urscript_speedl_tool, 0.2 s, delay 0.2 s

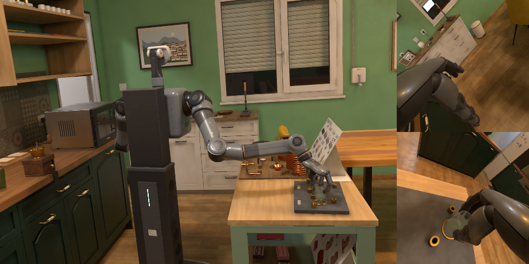R 481 595 1523, 0 100 2, 72 1 -69, 37, tips 17 20 123, 26 73 124, 6 73 125, -14 43 57. L -374 407 2488, 0 100 0, -44 1 -90, 96, tips 17 13 122, 29 -106 123, 6 -107 125, -18 -107 121. Base. Camera 1464, -2 20 98, 100 8 0

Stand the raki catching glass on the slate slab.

speedl(in_tool([0.000, 0.000, 0.000, 0.00, 0.00, 0.00]), a=5) # right
rq_move(197) # right
set_thumb([0.000, 0.000, 0.000]) # right
set_index([0.000, 0.000, 0.000]) # right
set_middle([0.000, 0.000, 0.000]) # right
set_ring([0.000, 0.000, 0.000]) # right
speedl(in_tool([0.000, 0.000, 0.000, 0.00, 0.00, 0.00]), a=5) # left
rq_move(0) # left
set_thumb([0.000, 0.000, 0.000]) # left
set_index([0.000, 0.000, 0.000]) # left
set_middle([0.000, 0.000, 0.000]) # left
set_ring([0.000, 0.000, 0.000]) # left
set_base([0.000, 0.000, 0.00])
